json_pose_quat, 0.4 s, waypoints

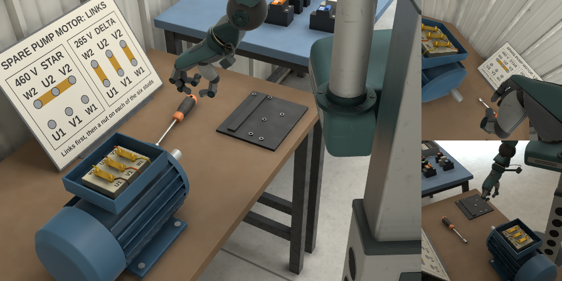R 211 423 219, 0 0 -100, 37 93 0, 8, tips 17 30 106, 18 63 107, 6 44 74. Base. Camera -720 336 868, 77 5 -64, 1 -100 -6
{"arm": {"position": [0.211, 0.423, 0.219], "rotation": [0.001, -0.188, -0.982, -0.002], "gripper": 0.008, "thumb": [0.017, 0.030, 0.106], "index": [0.018, 0.063, 0.107], "middle": [0.006, 0.044, 0.074]}, "base": [0.000, 0.000, 0.000]}

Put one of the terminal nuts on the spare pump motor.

{"arm": {"position": [0.309, 0.337, 0.148], "rotation": [0.001, -0.328, -0.945, 0.001], "gripper": 0.010, "thumb": [0.018, 0.029, 0.106], "index": [0.018, 0.064, 0.107]}}
